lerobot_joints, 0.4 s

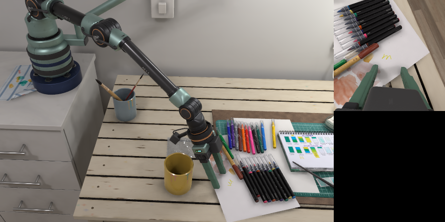R joints -58 89 32 31 -10, 362 575 775, 25 40 -88, 92 -39 8, 50. Camera 868 447 1462, -75 -3 -66, -5 100 0
{"j1.pos": -57.8, "j2.pos": 89.3, "j3.pos": 31.7, "j4.pos": 31.0, "j5.pos": -10.2, "grip.pos": 63}

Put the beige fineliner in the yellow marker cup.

{"j1.pos": -57.6, "j2.pos": 88.7, "j3.pos": 32.3, "j4.pos": 31.8, "j5.pos": -10.8, "grip.pos": 63}
